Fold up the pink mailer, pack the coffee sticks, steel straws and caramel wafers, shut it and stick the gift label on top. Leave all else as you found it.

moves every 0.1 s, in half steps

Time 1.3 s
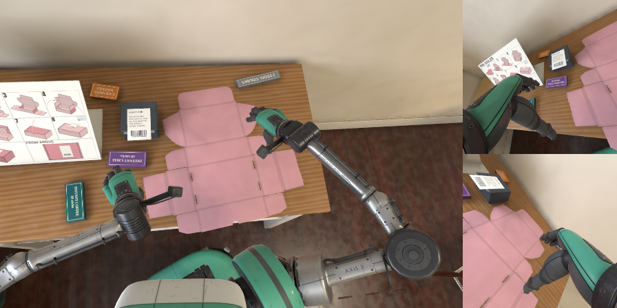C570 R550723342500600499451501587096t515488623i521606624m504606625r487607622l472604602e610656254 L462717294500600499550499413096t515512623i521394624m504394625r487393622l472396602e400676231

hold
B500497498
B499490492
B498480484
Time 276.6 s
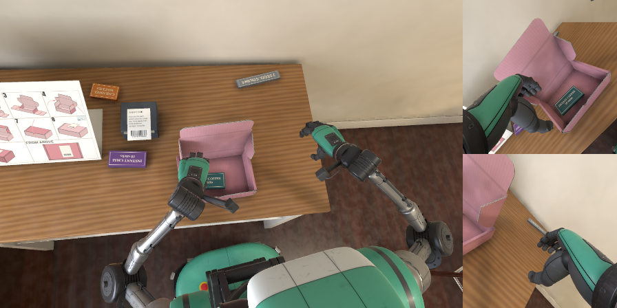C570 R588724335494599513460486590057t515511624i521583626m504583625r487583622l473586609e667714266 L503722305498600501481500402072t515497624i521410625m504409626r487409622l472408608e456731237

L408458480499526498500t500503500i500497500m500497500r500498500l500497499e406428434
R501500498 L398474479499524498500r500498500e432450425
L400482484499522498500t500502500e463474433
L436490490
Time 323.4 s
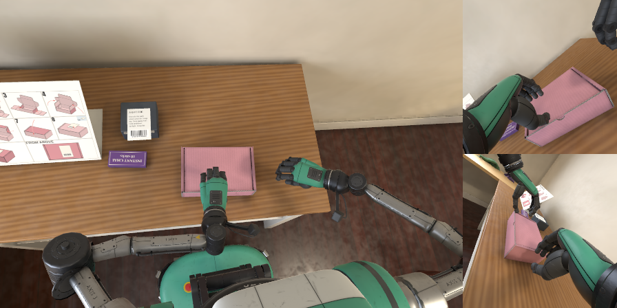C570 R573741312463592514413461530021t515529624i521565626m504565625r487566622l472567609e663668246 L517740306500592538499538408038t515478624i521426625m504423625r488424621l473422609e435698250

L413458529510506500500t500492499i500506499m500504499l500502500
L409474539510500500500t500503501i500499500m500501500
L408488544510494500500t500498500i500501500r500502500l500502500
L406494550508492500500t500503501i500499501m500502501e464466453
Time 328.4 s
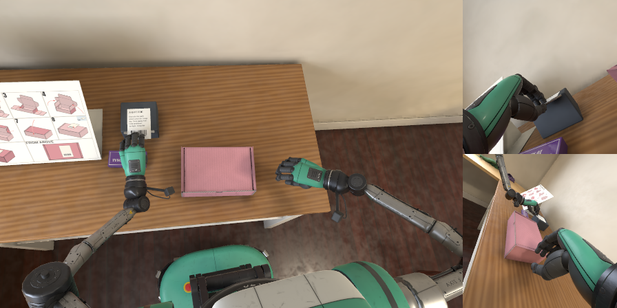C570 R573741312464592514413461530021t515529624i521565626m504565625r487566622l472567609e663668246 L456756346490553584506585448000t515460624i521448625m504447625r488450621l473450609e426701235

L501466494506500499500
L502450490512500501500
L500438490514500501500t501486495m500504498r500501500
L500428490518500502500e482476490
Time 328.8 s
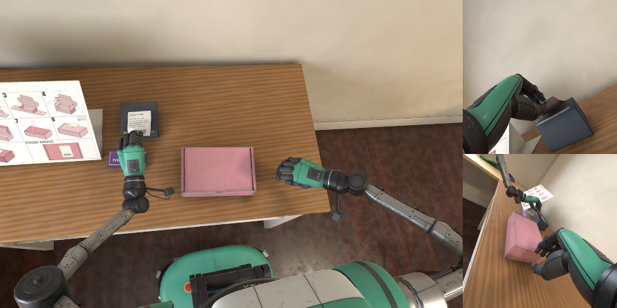C570 R573741312464592514413461530021t515529624i521565626m504565625r487566622l472567609e663668246 L456746344490546588506589454000t516458624i521448625m504448625r488453620l473450609e424699232

L500424490520500503500
L501450494514502501500
hold
L500498500
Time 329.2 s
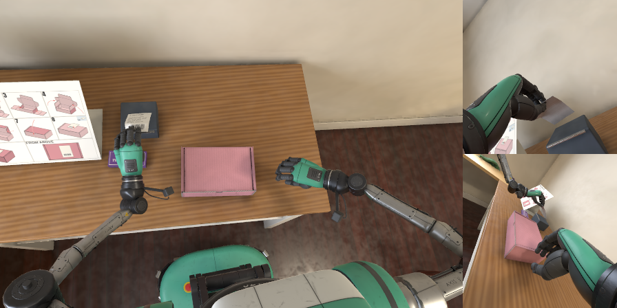C570 R573741312463592514413461530021t515529624i521565626m504565625r487566622l472567609e663668246 L456735343490538592504593463000t516458624i521447625m504448625r488452621l473450609e421696231

hold
hold
Lt501487495i499509496
L498500498
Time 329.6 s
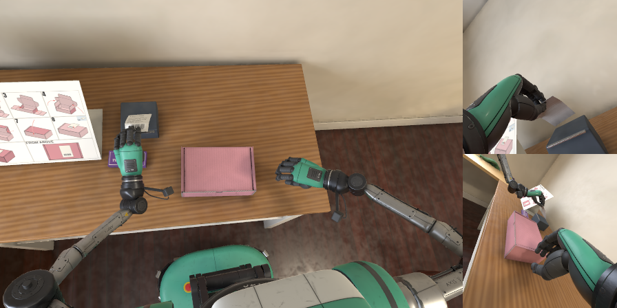C570 R573741312464592514413461530021t515529624i521565626m504565625r487566622l472567609e663668246 L456735343490537592504593463000t516458624i521447625m504448625r488452621l473450609e421696231

L499498496
L499498496
hold
hold
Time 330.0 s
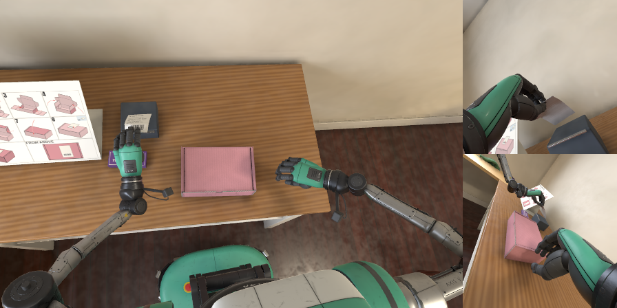C570 R573741312464592514413461530021t515529624i521565626m504565625r487566622l472567609e663668246 L456735343490537592504593463000t516458624i521447625m504448625r488452621l473450609e421695230

R498498502498498498500 L505500497
R490496510496496491500 L525498487
R485494521495494485500 L546496478
R483494531494496480500 L558494472502502500500
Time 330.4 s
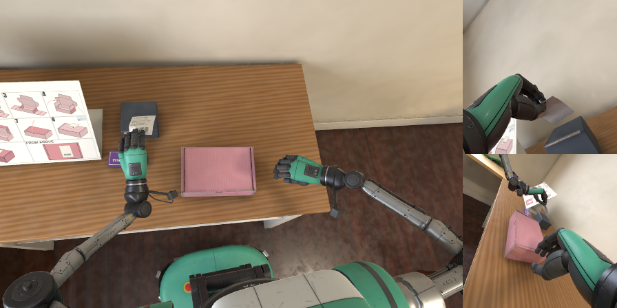C570 R571741314469594510410467528021t515529624i521565626m504565625r487566622l472567609e662674247 L461735340490538592504593463000t516458624i521447625m504448625r488452621l473450609e421696230

R480494541494494474500 L572492465
R475494548491492469500 L588492459502502500500
R472492551492492465500 L597492455502504498500e518522512
R470490551492492465500 L597492453e523524516
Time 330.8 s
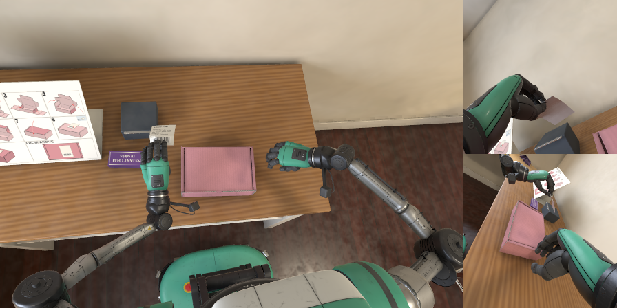C570 R567740323489599503404489524021t515529624i521565626m504565625r487566622l472567609e653691258 L479733331492536593504593464000t516458624i521447625m504448625r488452621l473450609e424700231

R477492536494494474500 L597492455504502501500e527530516
R489494514 L596494456504504501500e533536518
R500498500 L596498458e539540519
L595502462e545540520
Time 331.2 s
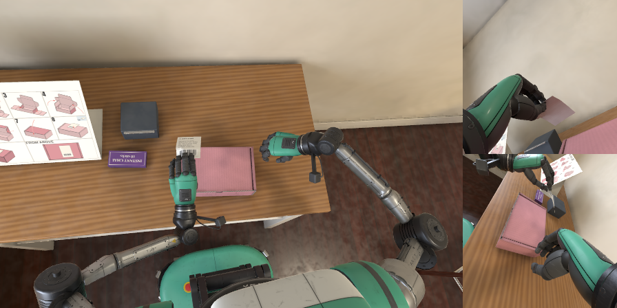C570 R564739328500600499402501522021t515529624i521565626m504565625r487566622l472567609e646695266 L499732322493534594503594466000t516458624i521447625m504448625r488452621l473450609e431708234

L591510470e552542522
L587514479t500488495m500506497e558542524
L584520482500502500500
L584520482
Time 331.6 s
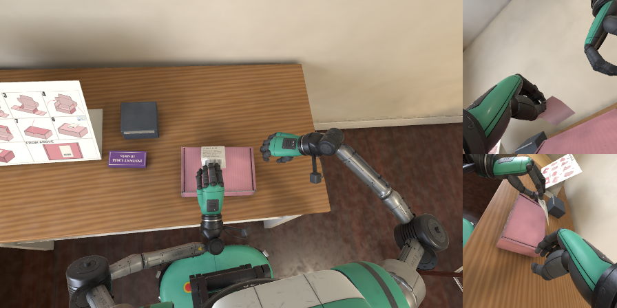C570 R564739328500600500402500522021t515529624i521565626m504565625r487566622l472567609e646695266 L518734316494534594503594466000t515458624i521448625m503448625r488452621l473450609e443717239

L560514487
L526504494
hold
hold
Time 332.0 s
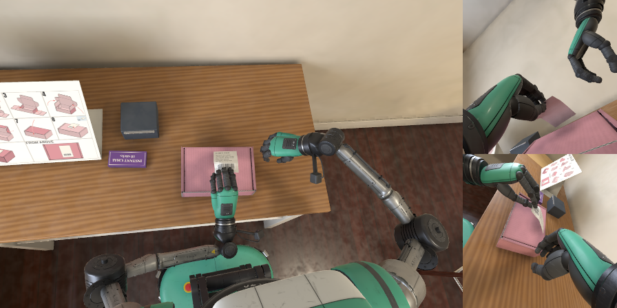C570 R564739327500600500402500522021t515529624i521565626m504565625r487566622l472567609e646695266 L526736314494534594502594466000t515458623i521448625m503448625r488452621l473450609e450721240

hold
R500500500
L500502498500498500500
L503508497500494500500
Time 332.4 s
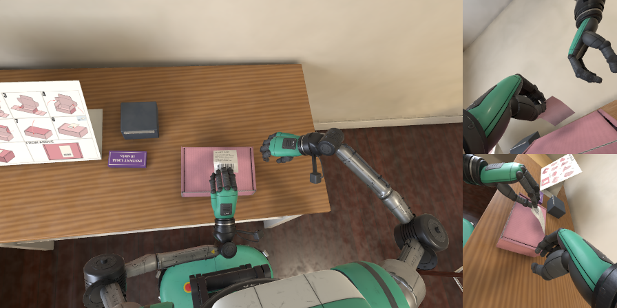C570 R564739327500600500402500522021t515529624i521565626m504565625r487566622l472567609e646695266 L526737314494534594502594466000t515458623i521448625m503448625r488452621l473450609e450721240

L505514495500490500500
L505518495500492500500
L503520495498496500500
L501520494494498501500
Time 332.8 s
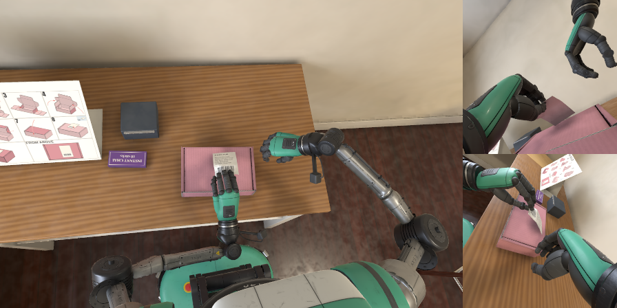C570 R564739328500600500402500522021t515529624i521565626m504565625r487566622l472567609e646695266 L527740313489535593504594466000t515458623i521448625m503448625r488452621l473450609e454723239

L502520492488500499500
L502520490486500497500
L500522490486500497500e497500497
L502522492486500499500
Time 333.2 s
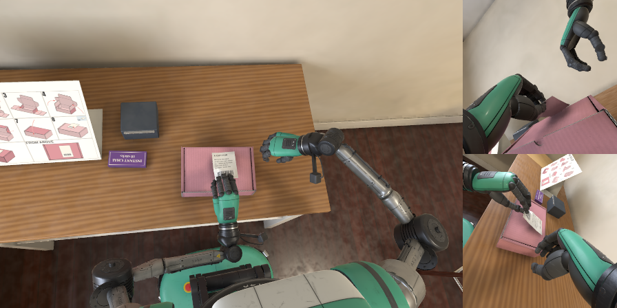C570 R564739327500600500402500522021t515529624i521565626m504565625r487566622l472567609e646695266 L527745311489543590506590457000t515458623i521448625m503448625r488452621l473450609e454724238

L501522496486500499500
L501522496486500499500
L501518496488500499500
L500510498492500498500
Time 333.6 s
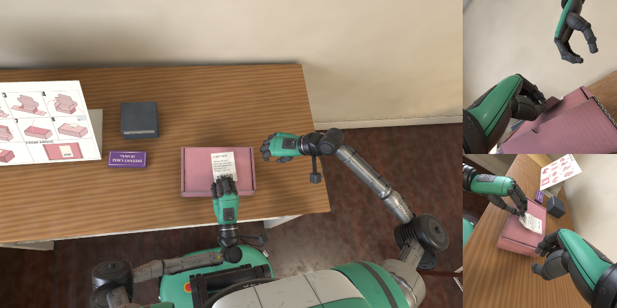C570 R564739327500600500402500522021t515529624i521565626m504565625r487566622l472567609e646695266 L528750310489552585506586449000t515459623i521448625m503449625r488451621l473450609e454725237

hold
hold
L498500500500506500500
L496500499500512500500
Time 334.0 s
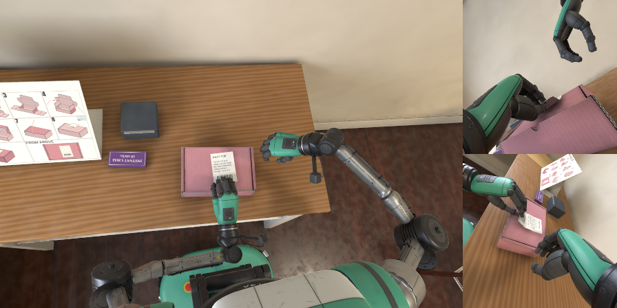C570 R564739327500600500402500522021t515529624i521565626m504565625r487566622l472567609e646695266 L528751310491553584506585447000t515459624i521448625m503449625r488451621l473450609e453724237

L494500499500512500500
L494500499500512500500
Lm501505497r500502499
hold
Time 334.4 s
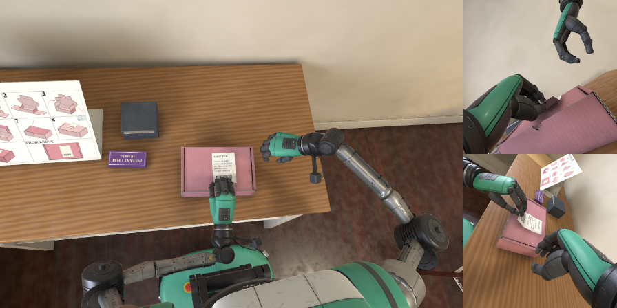C570 R564739327500600500402500522021t515529624i521565626m504565625r487566622l472567609e646695266 L527751310498553585502585447000t515459624i521448625m503449625r488451621l473450609e449722236

hold
hold
hold
L500498500
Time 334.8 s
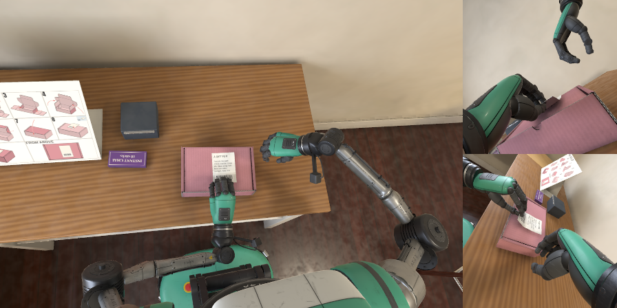C570 R564739327500600500402500522021t515529624i521565626m504565625r487566622l472567609e646695266 L527751310498553585502585447000t515459624i521448625m504449624r487451621l473450609e449722236

hold
hold
hold
R461506501500498500500
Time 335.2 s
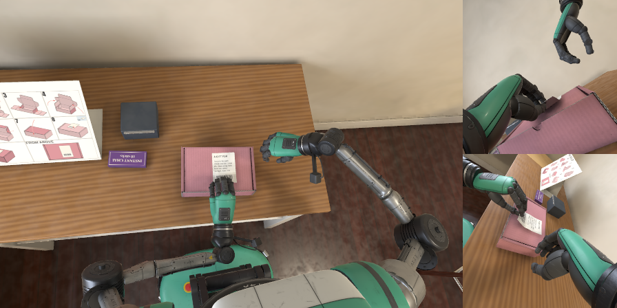C570 R564739328500600500402500522021t515529624i521565626m504565625r487566622l472567609e646695266 L527751310498553585502585447000t515459624i521448625m504449624r487452621l473450609e449722236

R420514502500494500500
R401516502500492500500
R403514502500492500500 Lt499488496r501502499
R409516502500494500500 L500500500
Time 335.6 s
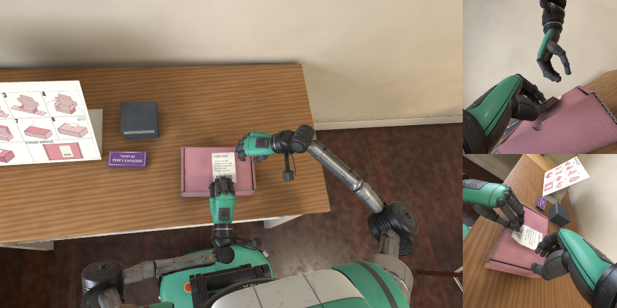C570 R543742328500600499401501516021t515529624i521565626m504565625r487566622l472567609e633703274 L527751310498553585502585447000t515459624i521448625m504449624r488452621l473450609e449722236

R420518502502494500500
R438524500
R459530501502498500500
R479538501
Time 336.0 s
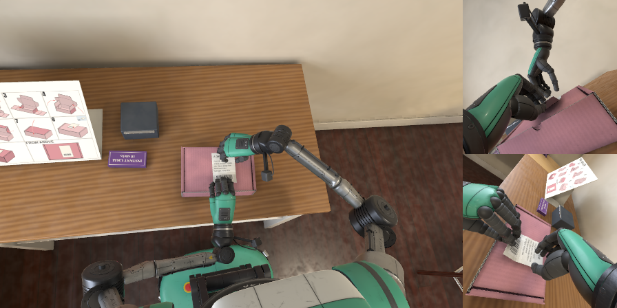C570 R531748329501600499401501514021t515529624i521565626m504565625r487566622l472567609e622707279 L527751310498553585502585447000t515459624i521448625m504449624r488452621l473450609e449722236

R494538501
R500524498
R502508498
hold
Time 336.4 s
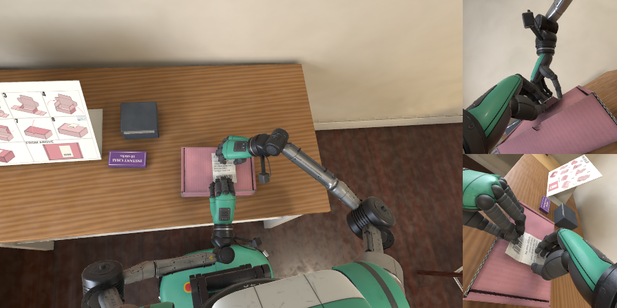C570 R531753329501600500401501514021t515529624i521565626m504565625r487566622l472567609e621708278 L527751310498553585502585447000t515459624i521448625m504449624r488452621l473450609e449722236

hold
hold
Lt500488495m501504498
R500502500
R500508500
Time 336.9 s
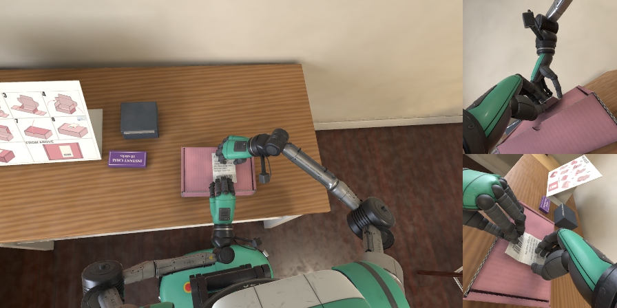C570 R531753329501600500401501514021t515529624i521565626m504565625r487566622l472567609e622708278 L527751310498553585502585447000t515459624i521448625m505449624r488452621l473450609e449722236

R500512500
R500516500
R500518500
R502520498
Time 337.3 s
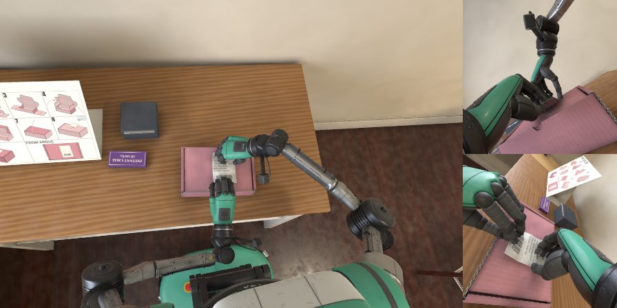C570 R531754329500600500401500514020t515528624i521563625m504564625r487566622l472567609e621709278 L527751310497553585502585447000t515459624i521449625m505448625r488452621l473450609e449722236

Ri500503501
Rt500501500
R504520499498498498500m500501501
Ri500504501
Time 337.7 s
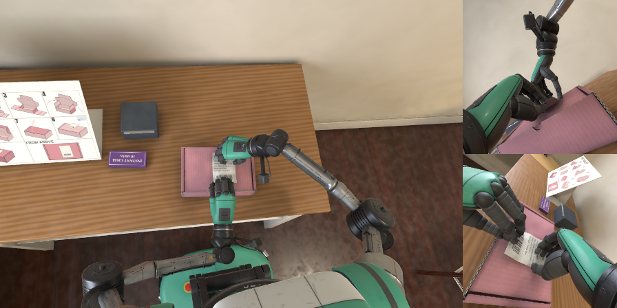C570 R531754329499600500401499513020t515528624i521563625m504564625r487566622l472567609e621709278 L527751310498553585502585447000t515459624i521449625m505448625r488452621l473450609e449722236

Rm500502501
R502522498t499501500i500504501m500502500 Lt500493498i499504499m500502499r500501499
R502524498i500505501 Lt501500500i500501500m500501500r500500501
Lt500501500i500499500m500499500r500499500l500499500
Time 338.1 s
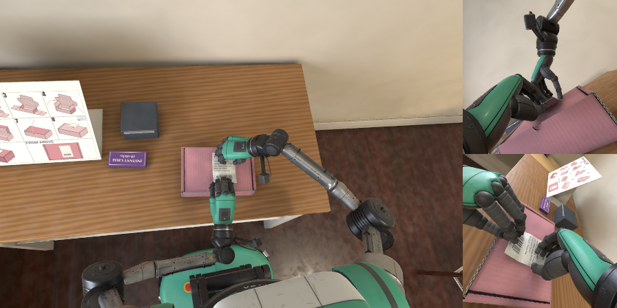C570 R531754329499600500401499513021t515529624i521563625m504565625r487566622l472567609e621709278 L527751310498553585502585447000t515460624i521448625m505448625r488452621l473450609e449722236

Lt500502500i500498500m500498500r500498500l500498500
Lt500502500i500497500m500497500r500497499l500497500
Ri500505502 Lt500502500i500496500m500497500r500496500l500496500
Ri500506502m499501501 Lt500507500i500492500m500492500r500489501l500492500
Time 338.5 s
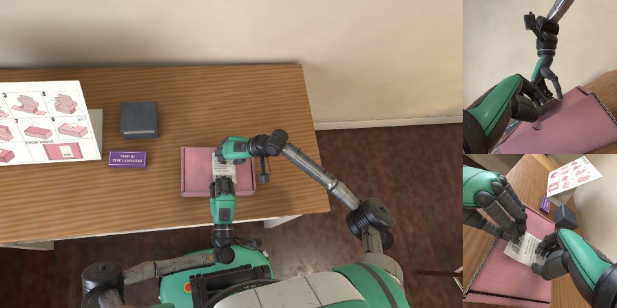C570 R531754329500600500401500513021t515529624i521564625m504565625r487566622l472567609e621709278 L527751310498553585502585447003t515463624i521446625m505445625r488449620l473447609e449722236

Lt500508499m500492500r500489501l500489500
Lt500508499i500494500r500491501
Ri501507502m500501501 Lt500505500l500493500
L501498496t500503500m499499500
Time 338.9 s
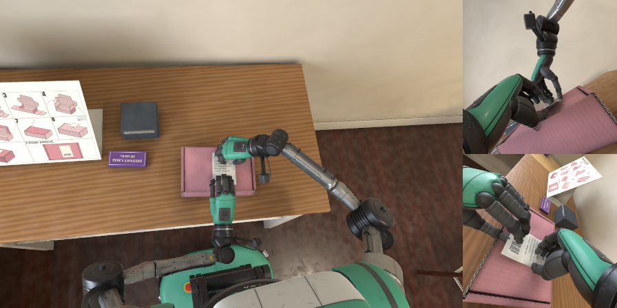C570 R531754329499600500401499513021t515528624i521563625m503565625r487566622l472567609e621709278 L527751310498553585502585447019t515472624i521438625m505438625r488438622l473436609e449722236

Ri501508502 L501494488
Rm500501501 L500488482496502499500i500500501
L501484480494502501500t500499500
L497478470487502501500t500502500i500497501m500498501r500497500l500498500
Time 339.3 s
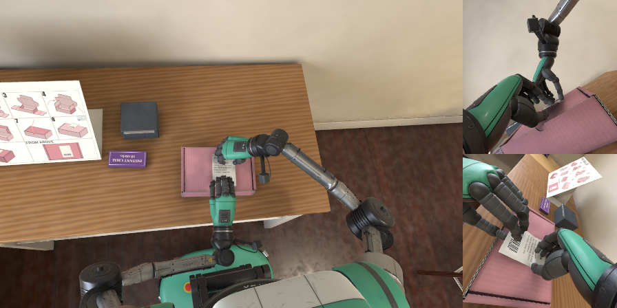C570 R531754329499600500401499513022t515528625i522566626m504565625r487566622l472567609e621709278 L527749308498554584501584446021t515473624i521437626m504437625r488437622l473435609e447722235

L488470456482504500500t499500500i500497500m500498500e462482485
Ri499506501 L463468463477512501500t500501500i500496499m500496500r500496500l500497500e433458480
Rt499502499 L433474480477522503500t500499500e400426469
Rt500502499i499505500 L415480493476530505500t500501500i500497500m500497500r500497500l500497500e388398454
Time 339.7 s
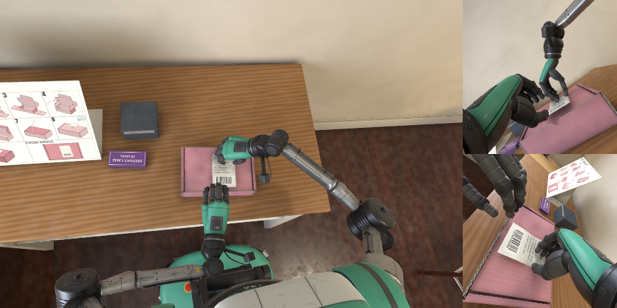C570 R531754329499600500401499513022t514528624i521566626m504565625r487566622l472567609e621709278 L520743299504567575495575434025t515473624i521434625m504434625r488433622l473432609e433713231

Rm501500500 L410486500476532505500e397384441
R504524501m501500501 L410490506476530505500t500503500i500497500m500497500r500497500l500497500e416382436
Rt500502500i500504501 L411496512476530505500i500498500e437388434
Ri500503501 L412490515474528506500t500504500i500496500m500496500r500496500l500496500
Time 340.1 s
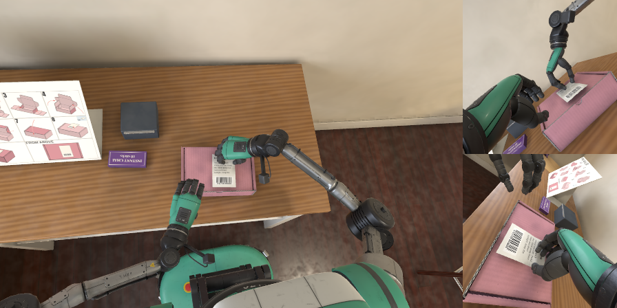C570 R531754329499600500401499513022t515528624i521567625m504565625r487566622l472567609e621709278 L501741299517579559476562425030t515475624i521431625m504431625r488430622l473429609e415688218

L417482512473528510500
Ri500502501 L433476507477524511500t500505500i500495500m500495500r500495500l500495500
Rm500501501 L453480508482518508500l500496500
L465484510484514507500
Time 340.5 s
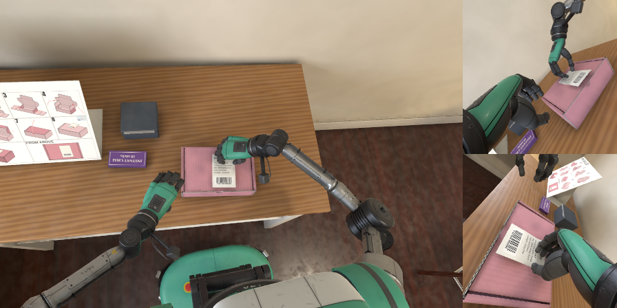C570 R531754329499600501401499513022t515528624i521566625m504565625r487566622l472567609e621709278 L487737300519589542459546422039t515480624i521426625m504426625r488425622l473424609e411674207

Ri500502501 L469488511486512507500t500501500l500499500
R504526499i500501501 L469490511486512509500t500503500i500497500m500497500r500497500l500497500
Rt500503500 L470494514486512507500
L470494516486510507500
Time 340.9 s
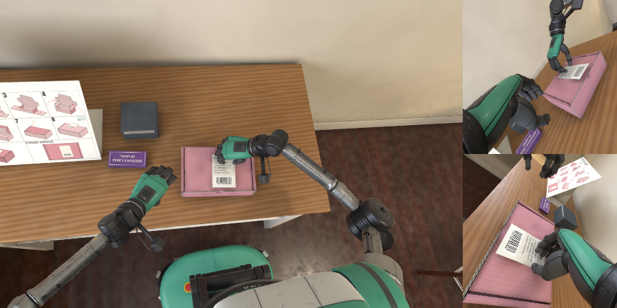C570 R531754329499600500401499513022t515528624i521566626m504564625r487566622l472567609e621709278 L480735302518593532450536422045t515483624i521423625m504423625r488423622l472421609e410670206

L469494518486510507500
Ri500501501 L465494519486514509500t500503500i500497500m500497500r500497500l500497500
Ri500500501 L454494522481518512500e499484524
Rm499502501 L454492522479518512500
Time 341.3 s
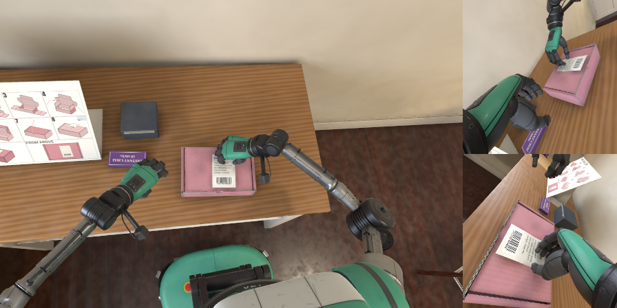C570 R531754329499600500401499513022t515529625i521566626m504565625r487566622l472567609e621709278 L472734305514597519440524424050t514485624i521421625m504420625r488420622l472418609e410667209

L472492514486512507500
R506526499t500501500i500501500
hold
Rt501500500 L501500504500500500500
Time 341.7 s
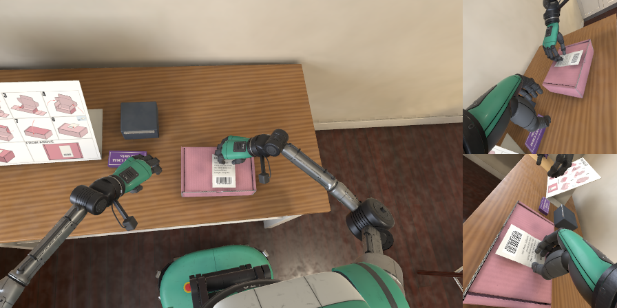C570 R530754329499600500401499513020t515530624i521565626m504565625r487566622l472567609e621709278 L468732306511598513435517426051t514486624i521420625m504420625r488419622l472417609e410666211

Rt500499500
Rm500501501
hold
Rt500499500
L499502504
Rt500498501 L499504504
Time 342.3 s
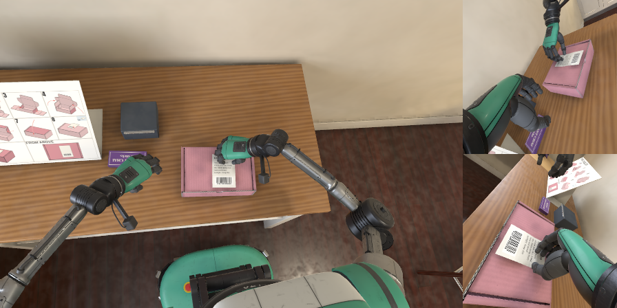C570 R530754329499600500401499513020t515530624i521565626m504565625r487566622l472567609e621709278 L468732306511598513435517426051t514486624i521420625m504420625r488419622l472417609e410666211

Rm501501501
L501502504
Rt500497501
R500502502500500500500
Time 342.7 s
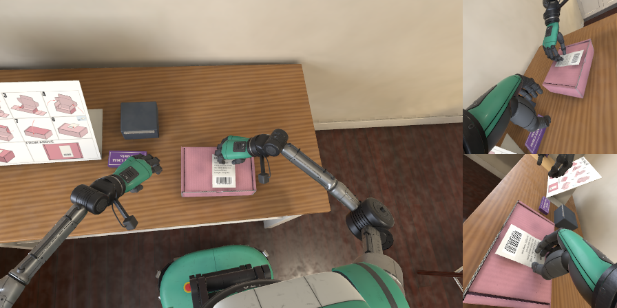C570 R530754329499600500401499513020t515530624i521565626m504565626r487566622l472567609e621709278 L468733306512598513435517426051t514486624i521420625m504420625r488419622l472417609e410666212

R502500502498500498500i500500499
R504500499t500497500m500501500
R505496479t500500499i500499500
R505492450m499500499
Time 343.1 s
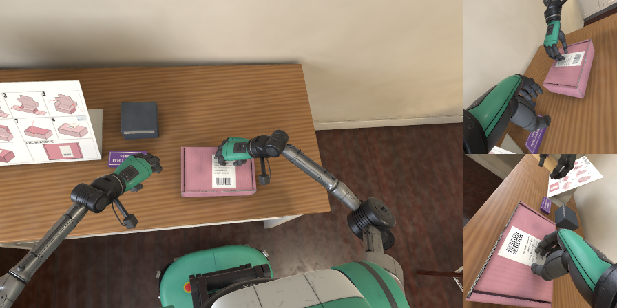C570 R531753326500600500401500513023t515528624i521565625m505566626r487566622l472567609e622709277 L468733307512598513435517426051t514486624i521420625m504420625r488419622l472417609e410666212

R505488433498502498500t500501500m499499500
R504488429
R502500447m500499500
R500516473
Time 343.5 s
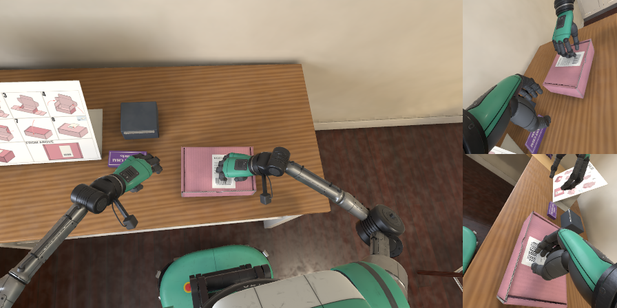C570 R532752313501600500401502514021t515528625i521565626m504565626r487566622l472567609e628709273 L468733307512598513435517426051t514486624i521420625m504420625r488419622l472417609e410666212

R500520492
hold
R500502500
hold
Ri500501500
R500504500
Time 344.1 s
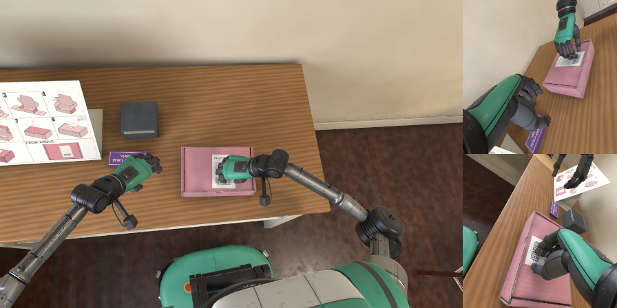C570 R532754313501600499401501514021t515528625i521564626m504565625r487566622l472567609e628710272 L468733307512598513435517426051t514486624i521420625m504420625r488419622l472417609e410666212

R500510500
R502512500i500501500
R502514500
Ri500502500m500502501
